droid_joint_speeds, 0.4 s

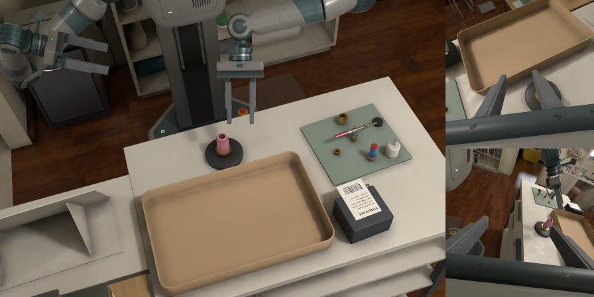R joints 7 54 37 132 -49 92 -41, 347 -301 1155, 13 89 -44, 97 -4 22, 128. L joints 99 31 -98 129 -131 77 87, 618 40 1055, 67 -21 -71, -31 -95 0, 52. Torso joints 710. Base. Camera 1557 -156 2189, -60 9 -80, 24 97 -8

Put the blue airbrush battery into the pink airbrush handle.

[0.01, 0.01, 0.00, -0.01, 0.01, 0.00, 0.00, 0.00, 0.02, 0.34, -0.03, -0.22, 0.27, -0.07, -0.28, 0.59, -0.005, 0.000, 0.000, 0.000]
